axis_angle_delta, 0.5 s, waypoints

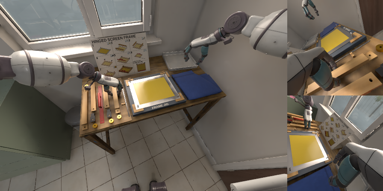R 728 -400 224, -1 0 -100, 68 74 -1, 50, tips 22 23 153, 30 93 155, 6 93 154. L 680 130 30, 0 -1 -100, -16 99 -1, 24, tips 21 -32 153, 30 -77 155, 6 -78 154. Base. Head -8 54. Camera 186 -10 640, 59 -8 -80, -13 -99 0

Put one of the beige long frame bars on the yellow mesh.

right position: 0.1 0.0 0.0; gripper: 5.0; thumb: 0.0 0.0 0.0; index: 0.0 0.0 0.0; middle: 0.0 0.1 0.0
left position: 0.0 0.0 1.8; gripper: 0.9; thumb: 0.3 -3.1 -1.0; index: -0.1 2.1 -0.8; middle: 0.0 1.0 -0.4
base: 0.0 0.0 0.0
head: 0.1 0.0
